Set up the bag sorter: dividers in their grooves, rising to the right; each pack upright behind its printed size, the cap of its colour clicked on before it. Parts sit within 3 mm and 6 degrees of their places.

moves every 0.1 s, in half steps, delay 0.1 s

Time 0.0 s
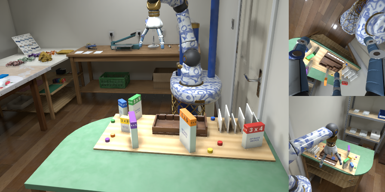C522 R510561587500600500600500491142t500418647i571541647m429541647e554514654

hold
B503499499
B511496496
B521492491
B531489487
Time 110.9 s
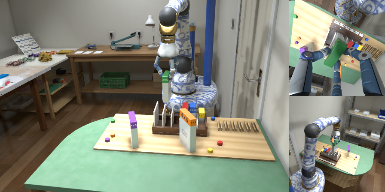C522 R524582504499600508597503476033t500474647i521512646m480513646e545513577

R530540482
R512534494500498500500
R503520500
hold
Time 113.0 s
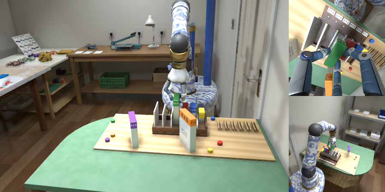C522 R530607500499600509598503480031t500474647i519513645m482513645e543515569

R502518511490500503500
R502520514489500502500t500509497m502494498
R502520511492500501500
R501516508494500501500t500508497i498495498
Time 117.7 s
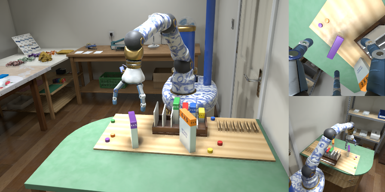C522 R478600477490600499599510509131t500426646i564536646m437537647e522532549

R461518482500494503500
R471522486499496502500
R480524490499496502500
R489520495
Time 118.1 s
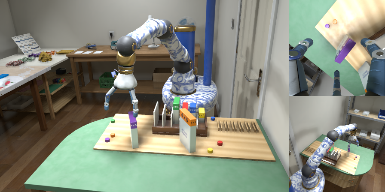C522 R471604474489599499599511513131t500426646i564536646m437537647e518537545

R495516496
hold
hold
hold
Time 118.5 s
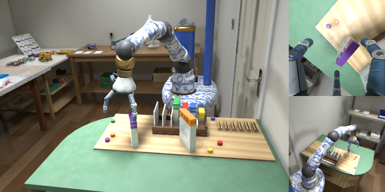C522 R471606473489599499598511513131t500426646i564536646m437537647e518538545

R500500500
R500502500
R500510500
R500520500
R500526500
R501528498
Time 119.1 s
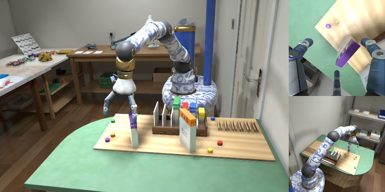C522 R471609473489599499599511513131t500426646i564536646m437537647e517538545

R502526501
R500522500
R500512500
hold
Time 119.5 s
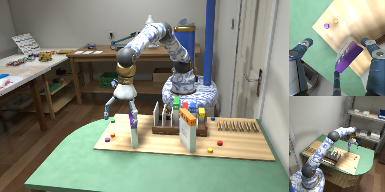C522 R471614473489599499599511513131t500426646i564536646m437537647e517539544

hold
Rt500503500i497499500m501499499
Rt500505500i495497500m506496499
Ri495497500m504498500
Rt500503500i495497500m505498500
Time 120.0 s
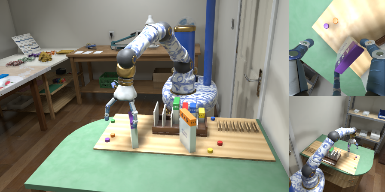C522 R471614473489599499599511513123t500430647i560535646m441534646e517539544

Rt500502500i495498500m504498500
Rt500502500i499500500
R500500500t500503500m499500500
Rt500502500i498499500m501500500
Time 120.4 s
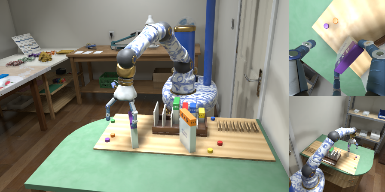C522 R471615473489599499598511513117t500434647i559533646m442533646e517539544

Rt500502501i493496501m507497501
Rt500506501i487493501m513493501
Rt500510501i482491501m518490501
hold
Rt500503500i485495501m515495501
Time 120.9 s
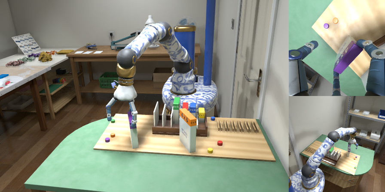C522 R471615473489599499599511513108t500441648i557529646m444529647e517539544

Rt500493499i499504500m500504500
Rm500505500
Ri498505500m501505499
Ri496503500m503504499
